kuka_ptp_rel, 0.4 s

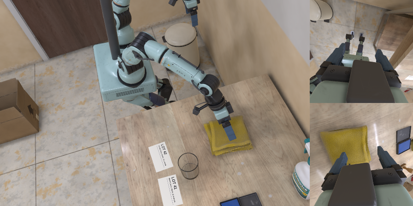R joints 72 13 24 79 -23 44 -40, 248 -679 87, 18 -40 -90, -9 -92 39, 94. L joints -51 23 -6 86 -18 81 48, 292 -58 167, 0 0 -100, 0 -100 0, 94. Torso joints 278. Camera 19 -1342 1267, -2 61 -79, 95 -23 -19

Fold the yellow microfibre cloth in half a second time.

R: PTP_REL {A1 8.32, A2 -3.29, A3 -2.37, A4 -3.66, A5 14.49, A6 6.99, A7 -2.32}
L: PTP_REL {A1 0.02, A2 0.04, A3 0.00, A4 -0.05, A5 0.01, A6 0.02, A7 -0.02}
